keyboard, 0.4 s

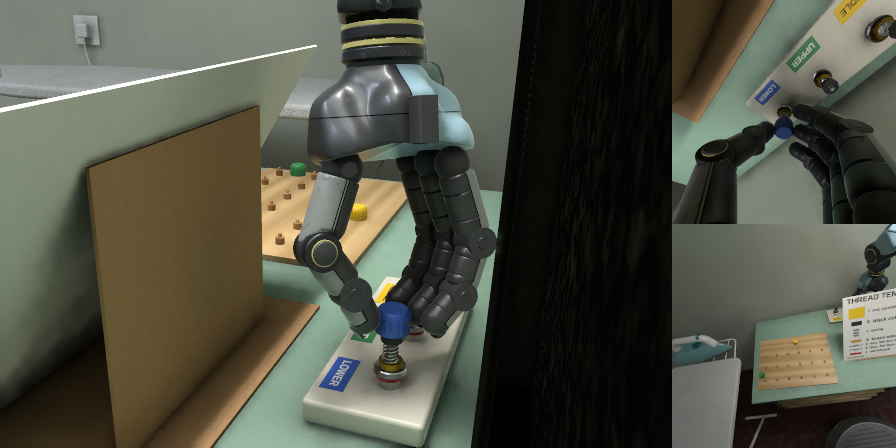R 48 222 448, 7 98 -19, 93 0 37, 24, tips 0 -25 176, 30 19 177, 0 23 179, -30 19 177. Camera 1077, 1 34 94, 100 -2 0

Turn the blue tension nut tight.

> a1 s1 q31 z8 thumb 0 -5 0 index 0 5 0 middle 0 5 0 ring 0 5 0
